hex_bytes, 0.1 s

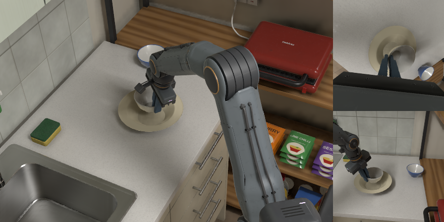R -88 1302 1367, -15 95 29, -42 -33 85, 7. Camera 1389, -3 69 72, 100 4 0

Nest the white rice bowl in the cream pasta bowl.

8017DB873800800800FF6
